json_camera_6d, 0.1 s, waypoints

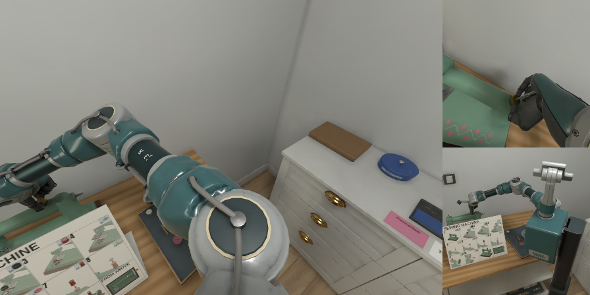R -584 179 614, 0 71 70, -53 -60 60, 8, tips 18 30 107, 18 62 109, 7 45 69, -10 42 62, -21 40 56. Base. Head -80 43. Camera 752, 0 -73 -68
{"arm": {"position": [-0.584, 0.179, 0.614], "rotation": [-0.850, 0.368, -0.376, -0.526, -0.600, 0.602], "gripper": 0.008, "thumb": [0.018, 0.030, 0.107], "index": [0.018, 0.062, 0.109], "middle": [0.007, 0.045, 0.069], "ring": [-0.010, 0.042, 0.062], "little": [-0.021, 0.040, 0.056]}, "base": [0.000, 0.000, 0.000], "head": [-1.398, 0.745]}

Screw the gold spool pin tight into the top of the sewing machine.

{"arm": {"position": [-0.585, 0.179, 0.614], "rotation": [-0.851, 0.368, -0.376, -0.526, -0.600, 0.603], "gripper": 0.012, "thumb": [0.019, 0.027, 0.106], "index": [0.017, 0.066, 0.109], "middle": [0.007, 0.045, 0.069], "ring": [-0.010, 0.042, 0.062], "little": [-0.021, 0.040, 0.055]}, "base": [0.000, 0.000, 0.000], "head": [-1.394, 0.745]}
